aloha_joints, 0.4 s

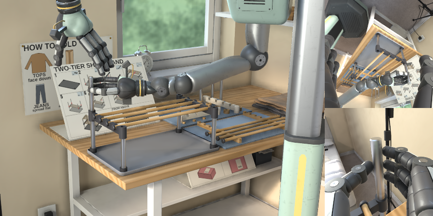R joints -2 6 -36 85 14 9 96, 593 16 239, 93 38 0, 38 -93 0, 13, tips 0 -17 145, 23 14 147, 0 14 147, -23 14 147. L joints 127 68 -132 108 -71 23 -59, 461 363 404, -4 -26 -96, 99 -14 0, 126, tips 0 76 145, 23 -74 147, 0 -74 147, -23 -74 147. Torso joints 926. Base. Camera -114 1518 666, 28 -92 -29, -96 -29 1
[2.210, 1.180, -2.307, 1.889, -1.237, 0.407, -1.038, 1.00, 0.000, 0.076, 0.145, 0.023, -0.074, 0.147, 0.000, -0.074, 0.147, -0.023, -0.074, 0.147, -0.042, 0.112, -0.623, 1.491, 0.246, 0.159, 1.676, 0.11, 0.000, -0.017, 0.145, 0.023, 0.014, 0.147, 0.000, 0.014, 0.147, -0.023, 0.014, 0.147, 0.926, 0.000, 0.000, 0.000]

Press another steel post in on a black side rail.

[2.212, 1.183, -2.307, 1.893, -1.238, 0.405, -1.036, 1.00, 0.000, 0.076, 0.145, 0.023, -0.074, 0.147, 0.000, -0.074, 0.147, -0.023, -0.074, 0.147, -0.092, 0.141, -0.622, 1.552, 0.250, 0.155, 1.670, 0.23, 0.000, -0.026, 0.144, 0.023, 0.026, 0.147, 0.000, 0.026, 0.147, -0.023, 0.024, 0.146, 0.926, 0.000, 0.000, 0.000]
